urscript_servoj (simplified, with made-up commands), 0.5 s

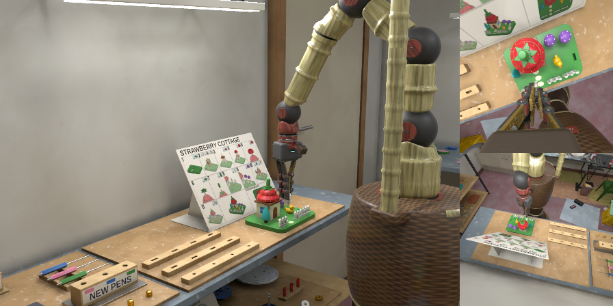R joints -14 0 42 110 2 28 19, 431 104 130, 0 1 -100, -12 -99 -1, 5. Torso joints 260. Base. Camera -771 1320 645, 76 -61 -21, -63 -78 -1
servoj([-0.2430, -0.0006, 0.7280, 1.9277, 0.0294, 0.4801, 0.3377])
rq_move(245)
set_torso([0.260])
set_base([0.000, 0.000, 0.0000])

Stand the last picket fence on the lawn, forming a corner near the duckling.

servoj([0.0186, 0.0946, 0.7267, 1.8311, 0.0089, 0.4791, -0.1979])
rq_move(255)
set_base([0.000, 0.000, 0.0001])
